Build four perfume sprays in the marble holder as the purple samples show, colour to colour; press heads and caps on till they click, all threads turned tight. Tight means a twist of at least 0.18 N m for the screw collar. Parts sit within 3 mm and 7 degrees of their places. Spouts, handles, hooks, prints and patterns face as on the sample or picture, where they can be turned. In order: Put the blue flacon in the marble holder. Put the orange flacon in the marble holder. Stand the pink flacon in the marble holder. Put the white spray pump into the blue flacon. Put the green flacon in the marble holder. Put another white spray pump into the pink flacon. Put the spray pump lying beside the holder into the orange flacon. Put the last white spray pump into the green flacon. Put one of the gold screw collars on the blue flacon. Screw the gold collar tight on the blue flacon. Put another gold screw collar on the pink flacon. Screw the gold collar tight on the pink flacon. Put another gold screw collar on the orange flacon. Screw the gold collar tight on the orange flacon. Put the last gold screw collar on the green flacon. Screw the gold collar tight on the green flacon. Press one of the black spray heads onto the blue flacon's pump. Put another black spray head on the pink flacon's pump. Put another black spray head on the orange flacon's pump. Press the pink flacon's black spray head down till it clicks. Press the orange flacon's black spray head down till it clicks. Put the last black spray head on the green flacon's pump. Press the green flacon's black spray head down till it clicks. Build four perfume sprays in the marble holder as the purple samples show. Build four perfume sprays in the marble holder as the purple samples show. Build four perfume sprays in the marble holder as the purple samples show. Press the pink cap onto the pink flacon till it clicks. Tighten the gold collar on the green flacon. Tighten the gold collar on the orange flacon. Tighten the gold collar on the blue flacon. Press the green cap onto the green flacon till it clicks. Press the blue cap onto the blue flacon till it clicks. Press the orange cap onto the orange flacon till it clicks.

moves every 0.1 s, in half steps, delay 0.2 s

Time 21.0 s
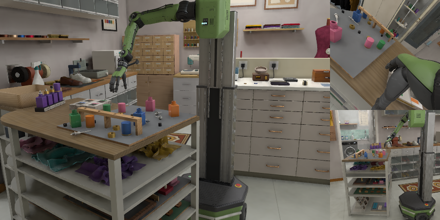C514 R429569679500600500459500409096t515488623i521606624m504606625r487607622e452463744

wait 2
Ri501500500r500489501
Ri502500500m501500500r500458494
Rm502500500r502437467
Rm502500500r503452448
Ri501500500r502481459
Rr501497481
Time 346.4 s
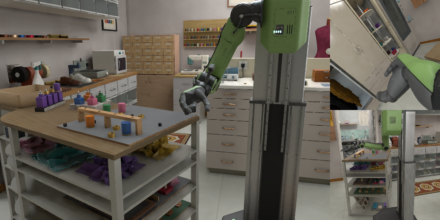C514 R527553473525536410403503474029t515516624i515577626m506543574r490540567e553549590

R488498482
hold
hold
hold
R488500482 B500500500
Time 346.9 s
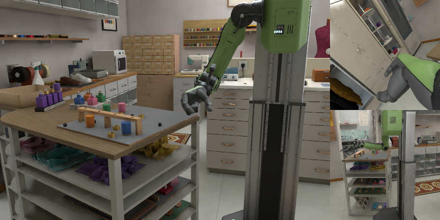C514 R529553472526536410404503473029t515516624i515577626m506543574r490540567e553549589

R472504478506502502500
R449508472513506506500
R421512467519510511500
R399516466525514513500
R383516475530518513500
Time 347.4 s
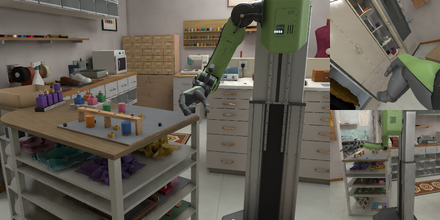C514 R525554471523539411403502475029t515516624i515577626m506543574r490540567e551549587

R379514484530520513500
R377514497531522512500
R379514509532524510500
R384514519533524508500
R388516527533524506500
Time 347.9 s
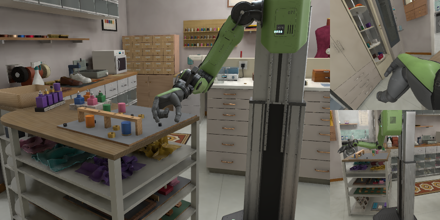C514 R499559467505561421401495490029t515516624i515577626m506543574r490540567e541545574

R396520537531526505500
R403520542532526503500
R412522549532526500500
R421522550533526498500
R428524554532526496500
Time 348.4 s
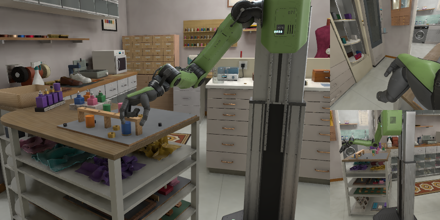C514 R471563477488581442401491508029t515516624i515577626m506543574r490540567e530538566

R437526556532526493500
R446528557530526492500
R454530556530526489500
R461532553530524489500
R469534551529524486500
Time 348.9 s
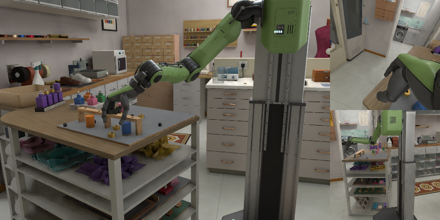C514 R452567495483594469404491528029t515516624i515577626m506543574r490540567e524531562

R476538544525522486500
R481542538522518486500
R486548527519514487500
R489552516514512488500
R492548504510508490500
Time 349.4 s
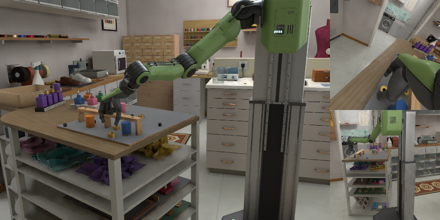C514 R445574515492599493410495544029t515516624i515577626m506543574r490540567e520526560

R492542494507504493500
R491528484504502498500
hold
hold
R488514475
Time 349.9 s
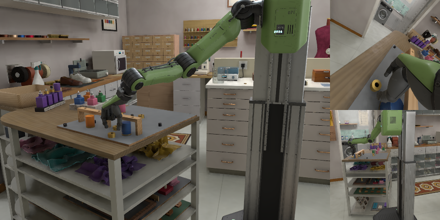C514 R446581523500600501413499549029t515516624i515577626m506543574r490540567e520526558

R489516473
R487524469502492501500
R486534464502484501500
R486540464501484498500
R485540465500490500500
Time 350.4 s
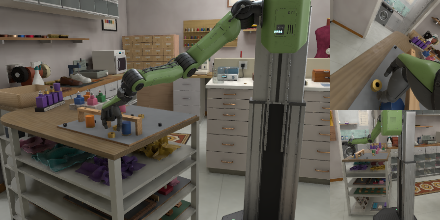C514 R445583522499600501411499546029t515516624i515577626m506543574r490540567e520526558

R487536466498496499500
R489534470
R489526473500500500500
hold
hold
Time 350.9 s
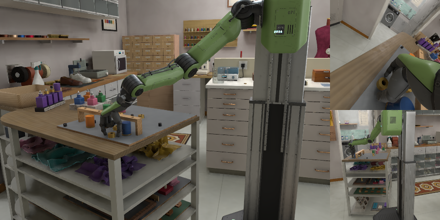C514 R445588521501600500408501540029t515516624i515577626m506543574r490540567e521527556

R490516476
R492516477
hold
hold
R490516476i500500499
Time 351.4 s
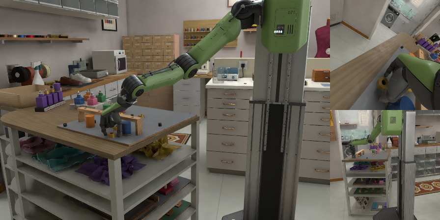C514 R445588521500600500408500540029t515516624i515577626m506543574r490540567e521527557

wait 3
Rt500504500i500497501
Rt500512500i500489501
Rt500512500i500489500
Rt500511500i500487500
Rt500501499i500495499r501500499
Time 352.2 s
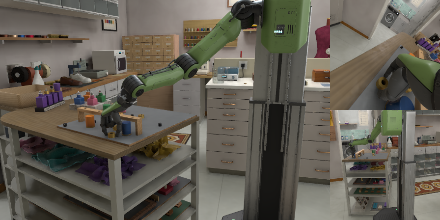C514 R445588521500600500408500540019t515524624i515572626m506543574r490540567e521527557

Rt500505498i501491497m500500498r500500498
Rt501510497i502487496m500500497r500500497
Rt502513497i502489497m500500497r500500497
Rt501509498i501493498m500500497r500500497
Rt500505499i500497499m500500497r500500497
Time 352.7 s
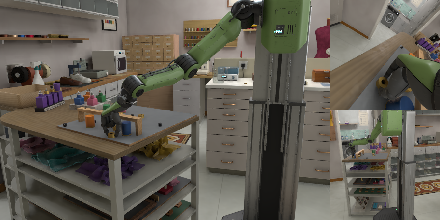C514 R445588521500600500408500540013t515526624i515565625m507543572r490541564e521527557

Rm500500497r500500497
Rm500500497r500501497
Ri501495499m500501498
hold
hold
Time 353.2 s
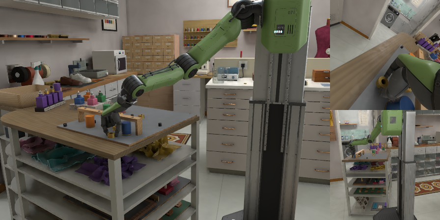C514 R445588521500600500408500540013t515527624i515567625m507543567r490541559e521527557

hold
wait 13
R489498473502502501500
R488480472503504502500
R488460472505506503500
R491446472506506502500
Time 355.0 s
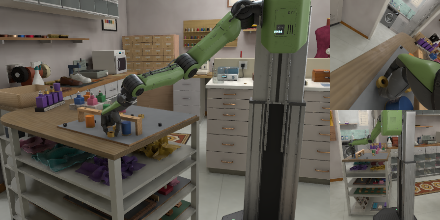C514 R445586521500600500409499541014t515527624i515567625m507544566r490542559e521527557

R489432470508506503500
R489424470508508503500
R490426469
R490430469506506502500
R492440470
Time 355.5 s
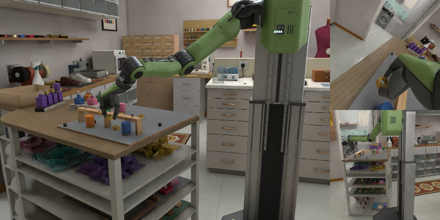C514 R445567521498600505411496545014t515527624i515567625m507544566r490542559e518524559

R491448472504504501500
R489472470
R489494470
hold
hold
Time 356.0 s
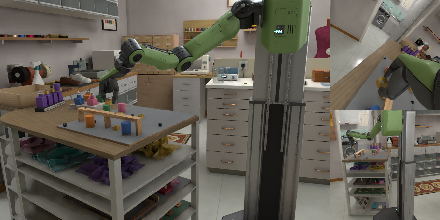C514 R445554521497600507412494548014t515527624i515567625m507544566r490542559e515519559

B499500501
B496500506
B491500513
B486500521
R493504468 B481500527
B477499534
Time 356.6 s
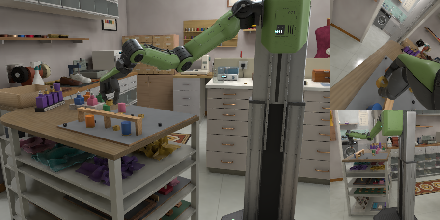C514 R447554519497600507411494545014t515527624i515567625m507544566r490542559e516519558

B472499541
B468499547
R493506468 B464499550
B460498559
B456497565
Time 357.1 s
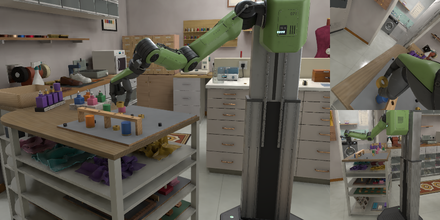C514 R460554507496600506406494533014t515527624i515567625m507544566r490542559e522519556

B453497569
B450497572
R500506468 B447496576
B444496581
B442495584
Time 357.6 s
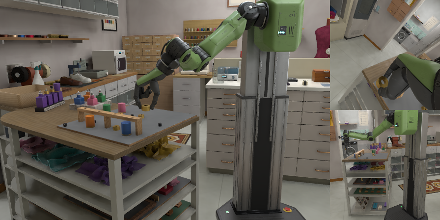C514 R486554491495600505401494509014t515527624i515567625m507544566r490542559e534519553

B441495585
R506508467500500500500 B440495587
B439494587
B439494589
B439494589
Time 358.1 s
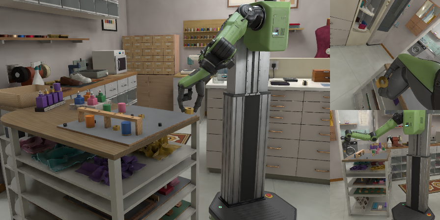C514 R524555479493600504402494479014t515527624i515567625m507544566r490542559e550519555

Rt500506499 B438494586
Rt500505499 B439494586
B440495584
B443495583
B444495581
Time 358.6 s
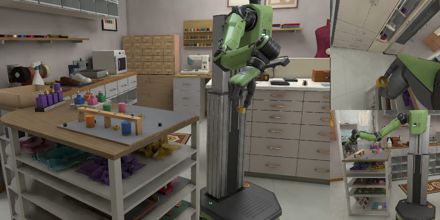C514 R567554481492600501414494449014t515527624i515567625m507544566r490542559e566519561

B446495578
B449495572
R498500499 B452496568
B455496562
B458497556
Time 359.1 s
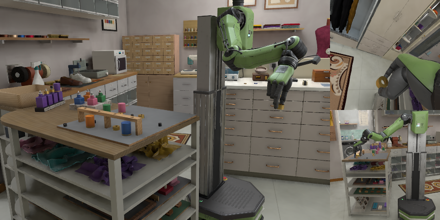C514 R602554493492600499432494427014t515527624i515567625m507544566r490542559e579519571

B462497551
R499498502 B466498544
R500498500500500500500 B471498538
R500500497 B475498531
B480499524
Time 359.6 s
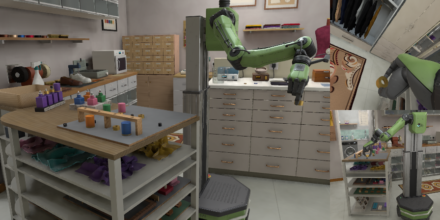C514 R624554508493600497449494414014t515527624i515567625m507544566r490542559e586519580

R501502498 B484499518
R498500499 B489499512
B493499508
B498499502
B500499497
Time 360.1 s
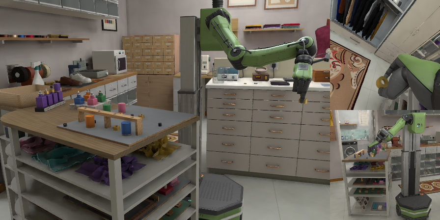C514 R631554515493600497456494410014t515527624i515567625m507544566r490542559e587519585

B501499491
B500499485
B500499477
R497500500 B500499470
R497500500500502500500 B500499463
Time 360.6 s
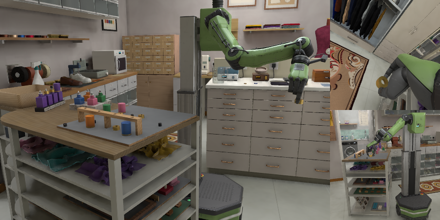C514 R625555513492600497453494412014t515527624i515567625m507544566r490542559e584519584

R498500499 B500499457
B499499452
B500499446
R497498500 B500499440
R497500500 B500499435
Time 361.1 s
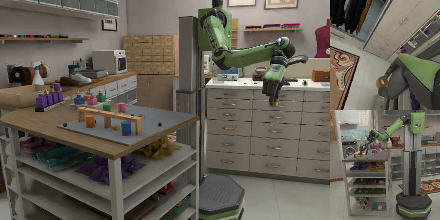C514 R597555507492600498440494420014t515527624i515567625m507544566r490542559e568519583

B499499431
B499499427
R499498502 B499499422
B499499419
B499499416
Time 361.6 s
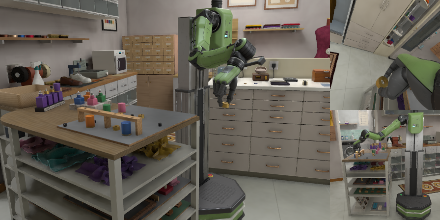C514 R549555505492600500423494437014t515527624i515567625m507544566r490542559e541519586

B499499414
B499499412
B499499410
B499499409
R499500502 B499499408
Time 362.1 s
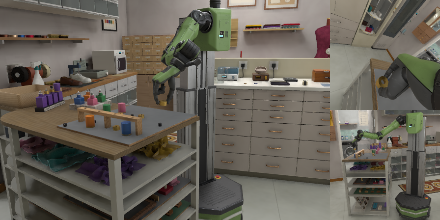C514 R492555519492600503407494463014t515527624i515567625m507544566r490542559e508518598

B499499409
B499499410
R502498501 B499498410
B499498411
B498498414
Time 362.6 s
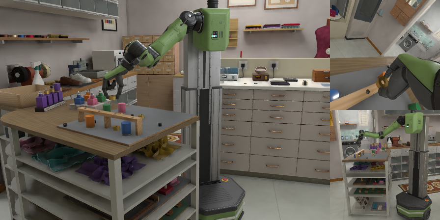C514 R438555552494600505400494495014t515527624i515567625m507544566r490542559e479518622

B498498417
B498498419
B499498422
B498498427
B498498430
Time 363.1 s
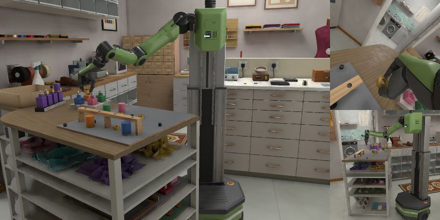C514 R400555597495600507403494524014t515527624i515567625m507544566r490542559e460518652

B498498435
R502498501 B499498439
B499498445
B499497451
R502500497 B498497457
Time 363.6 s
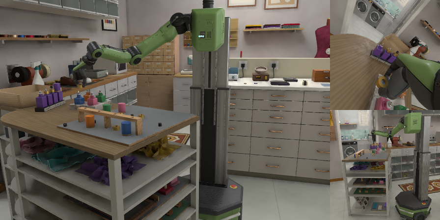C514 R381555639497600508412494546014t515527624i515567625m507544566r490542559e451518679

B499497463
B499497469
B500497475
R501500498 B499497483
R502498497 B500497489
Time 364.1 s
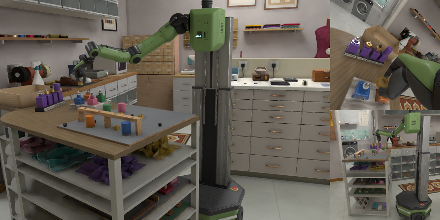C514 R374555665498600508419494558014t515527624i515567625m507544566r490542559e450519696

B500497495
hold
hold
R497506483497496500500 B500500500
R493512468494492498500
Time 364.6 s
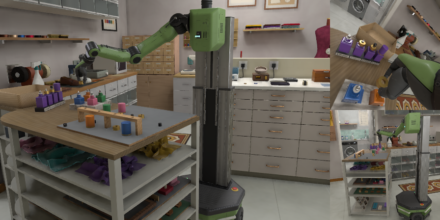C514 R373555670498600508420494560014t515527624i515567625m507544566r490542559e450519701

R493520458491488499500
R494524459491488499500
R496528471493492500500
R497526483496496499500
R499518494
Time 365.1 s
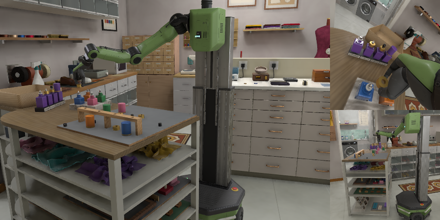C514 R372559662499600502416498554014t515527624i515567625m507544566r490542559e450519696

hold
hold
hold
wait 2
R497504493497496500500
R495510487497494500500
